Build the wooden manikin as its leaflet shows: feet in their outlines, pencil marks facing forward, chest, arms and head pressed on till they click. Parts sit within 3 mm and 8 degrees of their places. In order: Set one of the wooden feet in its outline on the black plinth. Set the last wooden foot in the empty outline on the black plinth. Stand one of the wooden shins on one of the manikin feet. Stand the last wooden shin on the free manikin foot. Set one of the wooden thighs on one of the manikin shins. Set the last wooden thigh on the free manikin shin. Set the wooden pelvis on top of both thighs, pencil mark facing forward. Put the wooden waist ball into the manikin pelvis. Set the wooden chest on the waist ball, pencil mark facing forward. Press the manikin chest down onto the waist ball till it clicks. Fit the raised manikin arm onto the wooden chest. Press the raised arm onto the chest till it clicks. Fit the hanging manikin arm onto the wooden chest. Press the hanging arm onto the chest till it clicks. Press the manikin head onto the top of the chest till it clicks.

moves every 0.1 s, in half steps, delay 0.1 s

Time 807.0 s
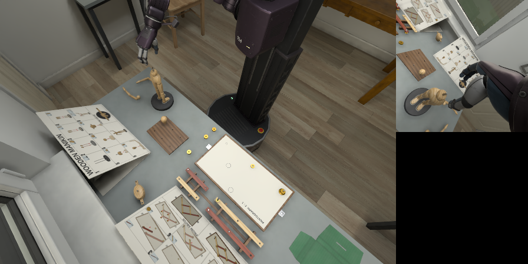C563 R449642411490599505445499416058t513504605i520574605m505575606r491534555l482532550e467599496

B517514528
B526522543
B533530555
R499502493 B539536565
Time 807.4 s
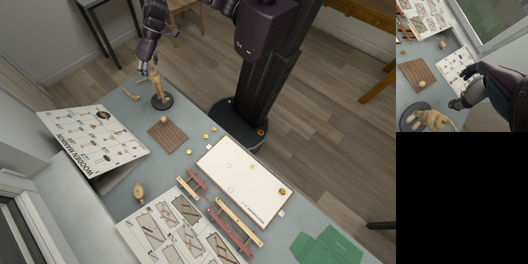C563 R451642390489599504453498412058t513504605i520574605m505575606r491534555l482532550e462599479

B542539571
B543540574
B543541574
B541539571
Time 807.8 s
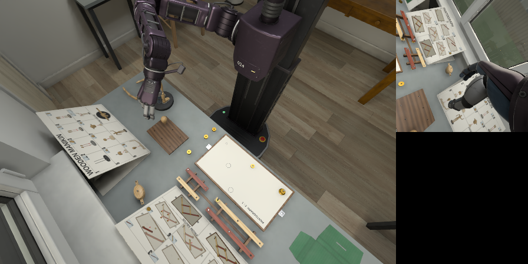C563 R464642334489599502475499403058t513504605i520574605m505575606r491534555l482532550e454599421

B538535565
B533530556
B526524545
B518516531
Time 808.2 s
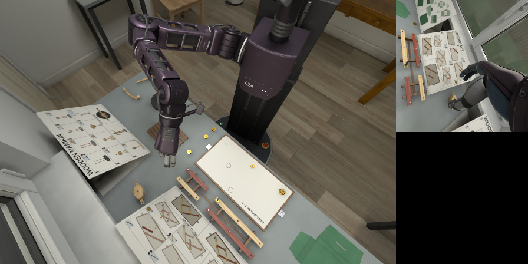C563 R480642302488599500490499400058t513504605i520574605m505575606r491534555l482532550e456599390

B509508516
hold
hold
hold
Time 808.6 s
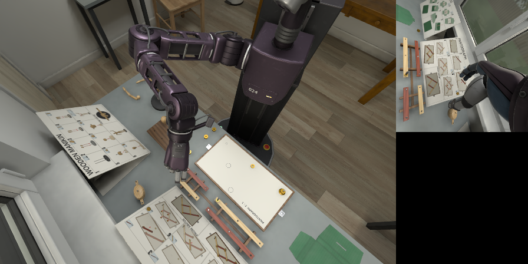C563 R486642294488599499495499400058t513504605i520574605m505575606r491534555l482532550e459599377

hold
hold
hold
hold
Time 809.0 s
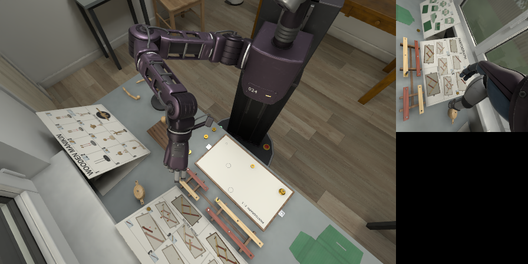C563 R485642294488599499495499400058t513504605i520574605m505575606r491534555l482532550e459599377

R489516499501510502500
R473536496503520503500
R457556494503530503500
R448566493503536503500
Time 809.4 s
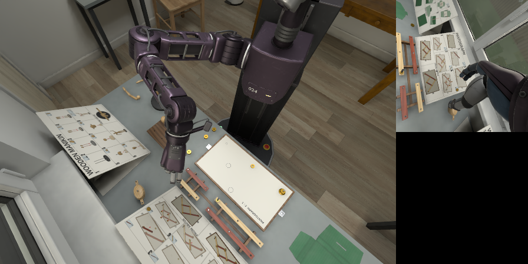C563 R480648293487599502483500401058t513504605i520574605m505575606r491534555l482532550e458601375

R445568493502538506500
R445570493502538506500
R445570493502538506500e502524477
R442570493504540505500
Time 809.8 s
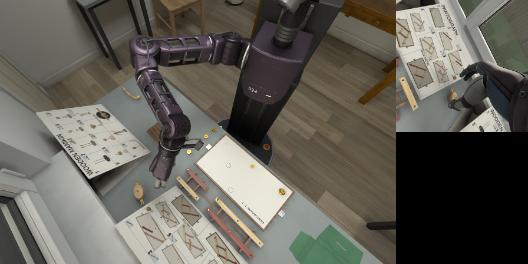C563 R469662292486599508458501409058t513504605i520574605m505575606r491534555l482532550e458607372

R442570493504540505500
R442572493502540506500
R444570491502538506500
R442570493502540506500
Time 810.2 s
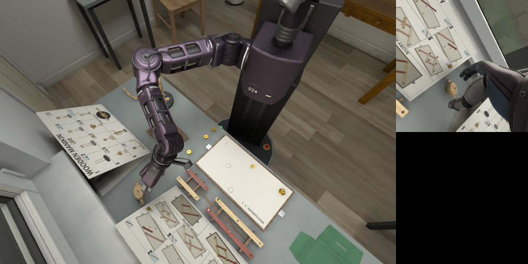C563 R458675291486598513438501422058t513504605i520574605m505575606r491534555l482532550e459612367

R444570494502540506500
R444570494502540506500e520542458
R445570493504538505500e525544454
R447566492504536505500e530544452
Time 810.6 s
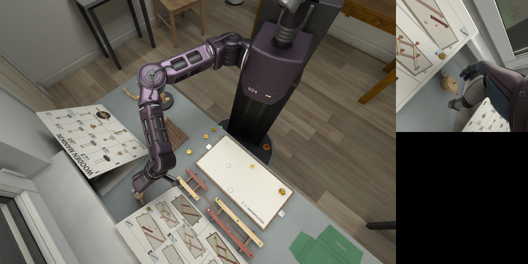C563 R447689290487597519419501442058t513504605i520574605m505575606r491534555l482532550e462620359

R454558494502532506500e530548458
R462544495501526504500
R480524498500514503500
R494508499
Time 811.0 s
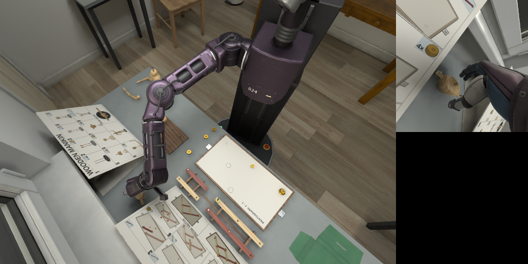C563 R438700288490597524408500460058t513504605i520574605m505575606r491534555l482532550e468629351

hold
hold
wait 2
R501496502
hold
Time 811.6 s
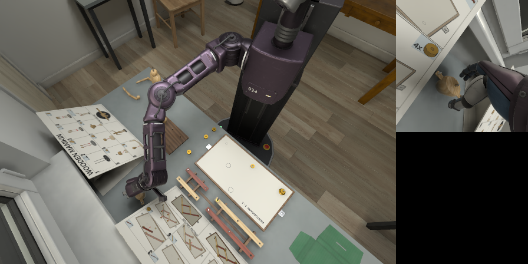C563 R437700288489597523408499460058t513504605i520574605m505575606r491534555l482532550e468630350

hold
hold
R492512496500502500500
R482524494
R485532494
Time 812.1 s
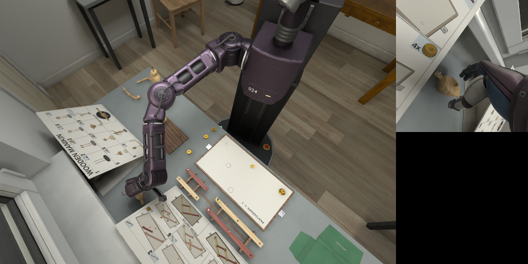C563 R436701288489597524408499461058t513504605i520574605m505575606r491534555l482532550e470632349

R495532497
R502530499
R503528500
R503516500
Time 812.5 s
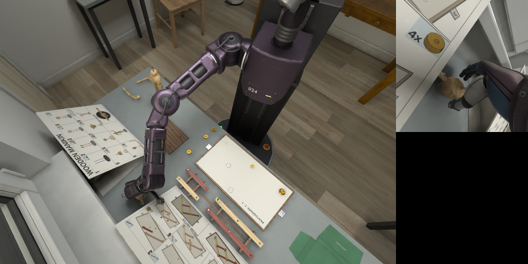C563 R434708287489597524408500461058t513504605i520574605m505575606r491534555l482532550e472637347

hold
hold
hold
Rt500504500i500495500m500495500
hold
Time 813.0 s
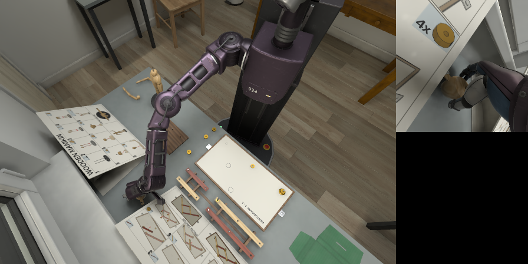C563 R434710287489597524408499461058t513504605i520574605m505575606r491534555l482532550e472638347

Rt500504500i500495500m500495500
Rt500504500i500495500m500495500
Rt500504500i500495500m500495500
Rt499504500i500495500m500495500
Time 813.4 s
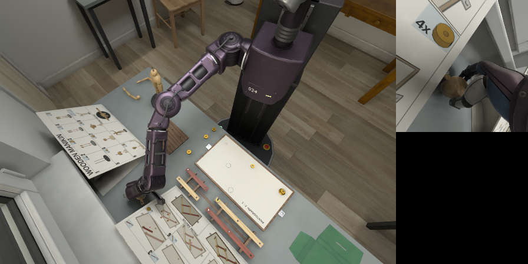C563 R434710287489597524408499461044t513509605i520566605m505567606r491534555l482532550e472638347

Rt499504500i500495500m500494500
Rt500504500i500495500m500494500
Rt500499500i500498500m500497500
Rt500506500i500498500m500498499
